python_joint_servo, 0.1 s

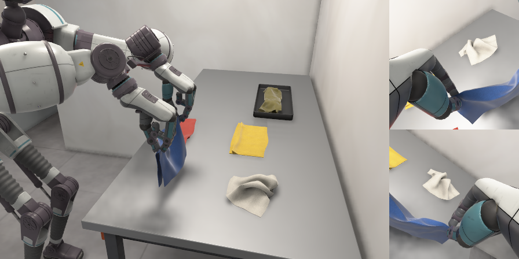R joints 126 62 -93 110 66 -66 52, 768 -288 1021, -1 1 -100, 100 3 -1, 0, tips 23 48 152, 26 68 154, 9 56 78. L joints 105 19 -67 102 43 -99 70, 763 -85 1022, 0 -1 -100, -100 -2 0, 0, tips 22 -48 152, 25 -68 153, 9 -56 78. Torso joints 404. Base. Camera 1038 -983 1435, -22 87 -44, 97 24 0
right.servo_j([2.204, 1.086, -1.630, 1.924, 1.151, -1.158, 0.905])
right.gripper.move(0.000)
right.move_thumb(0.023, 0.048, 0.152)
right.move_index(0.026, 0.068, 0.154)
right.move_middle(0.009, 0.056, 0.078)
left.servo_j([1.832, 0.335, -1.176, 1.786, 0.745, -1.735, 1.220])
left.gripper.move(0.000)
left.move_thumb(0.022, -0.048, 0.152)
left.move_index(0.025, -0.068, 0.153)
left.move_middle(0.009, -0.056, 0.078)
torso.move(0.404)
base.move(0.000, 0.000, 0.000)

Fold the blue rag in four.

right.move_thumb(0.024, 0.068, 0.145)
right.move_index(0.029, 0.048, 0.146)
right.move_middle(0.009, 0.056, 0.079)
left.move_thumb(0.024, -0.067, 0.145)
left.move_index(0.028, -0.051, 0.146)
